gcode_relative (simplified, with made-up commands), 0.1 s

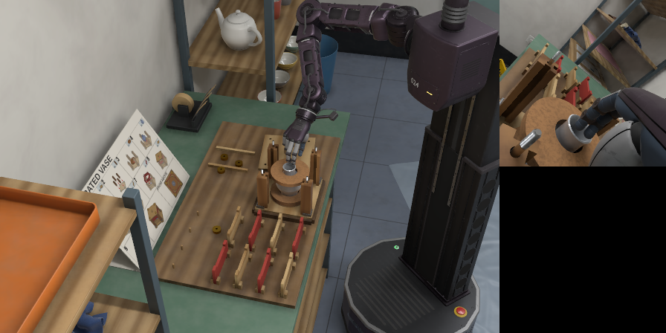R 425 -182 162, 23 11 -97, 84 48 25, 46, tips 12 10 104, 20 69 105, 6 69 106, -8 35 55, -18 33 49. Base. Camera 1241 1072 1468, -34 -66 -67, -87 49 -4

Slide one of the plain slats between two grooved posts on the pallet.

G91 G1 X0.3 Y0.0 Z8.3 A-0.2 B0.5 C0.0 S46.9
